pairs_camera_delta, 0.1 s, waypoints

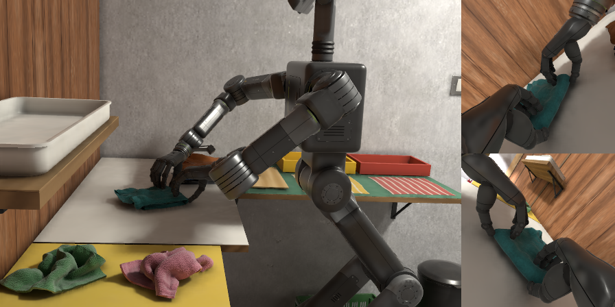R -219 113 1637, -23 95 -19, -39 -27 -88, 32, tips 15 23 125, 21 70 125, 4 70 125, -12 71 122, -28 73 109. L -149 135 1546, -46 86 23, 88 48 -2, 32, tips 15 -24 124, 21 -71 126, 4 -71 126, -12 -71 121, -27 -73 109. Base. Camera 1283, 5 -98 -20

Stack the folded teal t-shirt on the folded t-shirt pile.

R: position x=-1 y=+4 z=+1 grip=-1 thumb thumb_x=+0 thumb_y=+0 thumb_z=+0 index index_x=+0 index_y=+0 index_z=+0 middle middle_x=+0 middle_y=+0 middle_z=+0 ring ring_x=+0 ring_y=+0 ring_z=+0 little little_x=+0 little_y=+0 little_z=+0 | L: position x=-1 y=+4 z=+1 rotation rx=+0.0 ry=+0.5 rz=+0.2 grip=-1 thumb thumb_x=+0 thumb_y=+0 thumb_z=+0 index index_x=+0 index_y=+0 index_z=+0 middle middle_x=+0 middle_y=+0 middle_z=+0 ring ring_x=+0 ring_y=+0 ring_z=+0 little little_x=+0 little_y=+0 little_z=+0 | base forward=+0 left=+0 turn_left=+0.0
